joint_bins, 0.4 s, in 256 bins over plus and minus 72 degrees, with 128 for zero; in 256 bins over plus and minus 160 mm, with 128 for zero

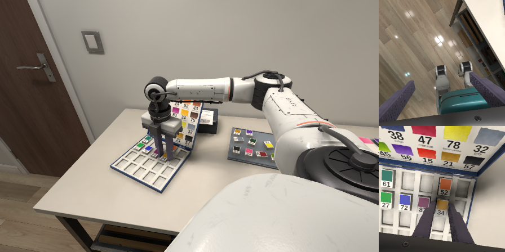R joints 82 68 -86 96 -93 88 111, 456 -395 26, -1 0 -100, -99 -12 1, 30. L joints 138 32 -91 111 -43 98 -98, 288 100 318, 0 0 -100, 0 -100 0, 128. Torso joints 291. Base. Head -55 35. Camera 121 -72 478, 47 -67 -57, -82 -57 0

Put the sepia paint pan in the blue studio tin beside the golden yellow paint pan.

131 131 130 131 130 132 125 60 128 128 128 128 128 128 128 255 128 128 128 128 128 128
